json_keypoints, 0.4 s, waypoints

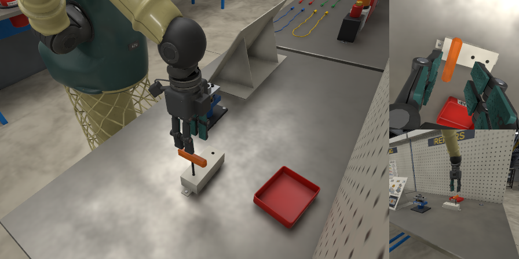R 738 -338 1037, 1 0 -100, 2 100 0, 44. Base. Camera 1015 -677 1458, -46 58 -67, 82 57 -6
{"arm": {"points": [736.7, -338.0, 1157.0, 736.8, -369.8, 1037.0, 738.3, -306.1, 1037.1]}, "base": [0.0, 0.0, 0.000]}

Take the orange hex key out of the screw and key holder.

{"arm": {"points": [737.2, -343.7, 1086.7, 737.4, -375.4, 966.7, 738.9, -311.7, 966.8]}}
